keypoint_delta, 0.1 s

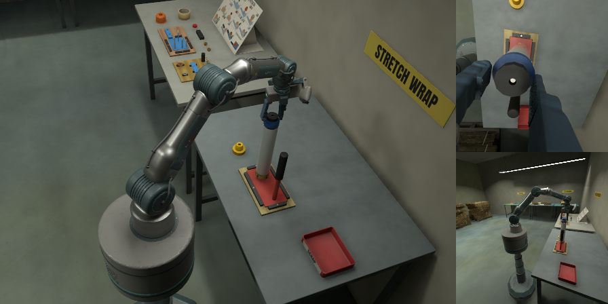R 284 1141 1325, 8 100 3, 98 -9 19, 59. Base. Camera 1551, 4 72 69, 100 -6 0

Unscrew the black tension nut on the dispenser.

R496500492504500530498500445 B500500500
